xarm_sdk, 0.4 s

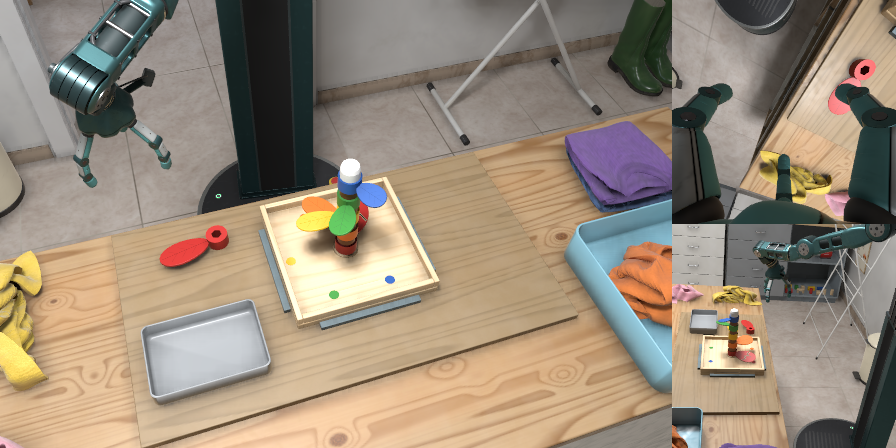R 452 -299 168, -7 6 -100, 99 11 -6, 130, tips 0 -73 153, 63 37 153, -63 37 153. Camera 1278 -95 966, -61 13 -78, 18 98 3
arm.set_servo_cartesian([451.7, -299.5, 168.2, -176.4, -4.1, 96.3])
arm.set_gripper_position(747)
arm.move_thumb(0.0, -73.4, 152.8)
arm.move_index(63.4, 36.6, 152.9)
arm.move_middle(-63.4, 36.6, 152.9)

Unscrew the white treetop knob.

arm.set_servo_cartesian([516.0, -223.9, 202.2, -176.6, -8.2, 118.3])
arm.set_gripper_position(601)
arm.move_thumb(0.0, -64.0, 152.9)
arm.move_index(49.6, 28.8, 152.9)
arm.move_middle(-49.6, 28.9, 152.9)
